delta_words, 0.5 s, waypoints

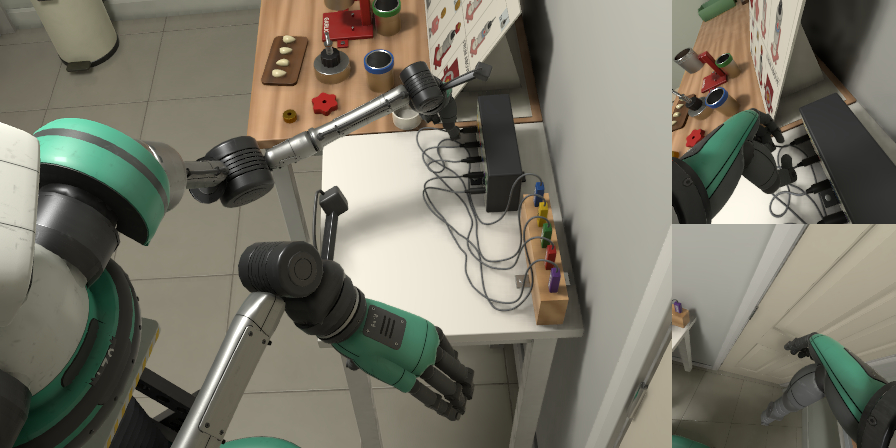R -13 771 368, 0 100 0, 96 0 -27, 96, tips 15 -12 123, 21 106 124, 4 106 125, -13 107 122, -28 104 102. L 98 1104 1023, 27 95 -12, 5 -14 -99, 10, tips 18 -29 106, 18 -64 108, 7 -44 74, -10 -40 66, -21 -39 59. Base. Camera 2025, -9 80 59, 99 12 0

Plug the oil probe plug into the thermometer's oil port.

R left 1 tipaway 0 L left 96 up 35 near 22 tipaway 7 cw 14 tipright 5 close 1t500499500i500500500m500500500r500500499l500500500 B500500500
